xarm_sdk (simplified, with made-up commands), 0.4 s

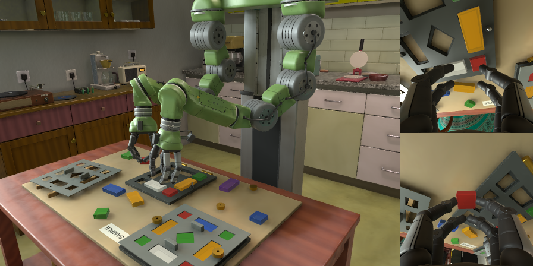R 482 -168 69, 20 15 -97, -62 79 0, 30, tips 18 -22 147, 18 24 147, -18 8 142, -18 -8 142. L 535 -11 71, 19 -9 -98, 30 95 -3, 45, tips 18 31 147, 18 -31 146, -18 -31 147, -18 31 147. Base. Camera 1101 660 480, -71 -64 -30, -66 75 -3
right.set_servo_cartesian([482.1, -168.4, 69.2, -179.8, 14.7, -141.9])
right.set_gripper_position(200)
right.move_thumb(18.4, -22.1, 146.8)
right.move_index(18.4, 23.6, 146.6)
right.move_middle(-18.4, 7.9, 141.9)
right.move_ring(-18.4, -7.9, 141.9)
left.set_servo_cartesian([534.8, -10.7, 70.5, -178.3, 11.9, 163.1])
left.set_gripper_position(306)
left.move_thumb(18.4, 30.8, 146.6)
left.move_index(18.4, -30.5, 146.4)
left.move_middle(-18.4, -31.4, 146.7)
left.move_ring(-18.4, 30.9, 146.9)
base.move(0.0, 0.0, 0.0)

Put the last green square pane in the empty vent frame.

right.set_servo_cartesian([438.8, -124.3, 66.6, -180.1, 14.9, -172.7])
right.set_gripper_position(99)
right.move_thumb(18.4, -9.7, 143.0)
right.move_index(18.4, 5.4, 141.1)
right.move_middle(-18.4, 7.7, 141.9)
right.move_ring(-18.4, -7.7, 141.9)
left.set_servo_cartesian([654.1, -39.8, 71.5, -179.2, 24.6, 145.6])
left.set_gripper_position(307)
left.move_thumb(18.4, 30.6, 146.6)
left.move_index(18.4, -30.5, 146.6)
left.move_middle(-18.4, -32.0, 146.3)
left.move_ring(-18.4, 30.8, 147.0)
base.move(0.1, 0.2, 0.0)
